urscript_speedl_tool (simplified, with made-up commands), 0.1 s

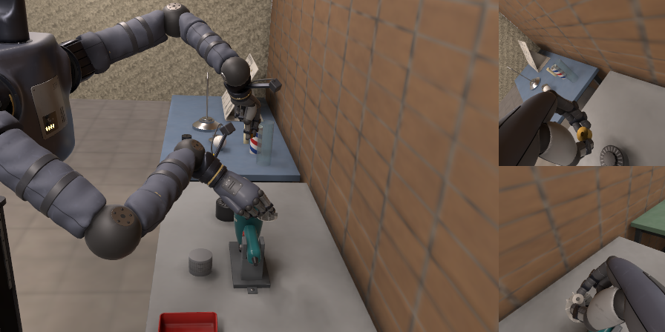R 69 542 1036, 56 71 43, 61 0 -79, 3, tips 15 35 124, 15 61 125, 7 45 62, -10 43 56, -22 41 51. L 26 459 1321, 0 100 0, -31 0 -95, 13, tips 15 -33 124, 23 -60 124, 7 -62 125, -10 -43 56, -22 -42 51. Camera 735, 2 39 92, 100 -5 0

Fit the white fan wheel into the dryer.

right: speedl(in_tool([0.079, -0.206, 0.010, 0.23, 0.00, -0.24]), a=5)
right: rq_move(255)
right: set_thumb([0.000, 0.000, 0.000])
right: set_index([0.000, 0.000, 0.000])
right: set_middle([0.000, 0.000, 0.000])
right: set_ring([0.000, 0.000, 0.000])
right: set_little([0.000, 0.000, 0.000])
left: speedl(in_tool([0.000, 0.000, 0.000, 0.00, 0.00, 0.00]), a=5)
left: rq_move(254)
left: set_thumb([0.000, 0.000, 0.000])
left: set_index([0.000, 0.000, 0.000])
left: set_middle([0.000, 0.000, 0.000])
left: set_ring([0.000, 0.000, 0.000])
left: set_little([0.000, 0.000, 0.000])
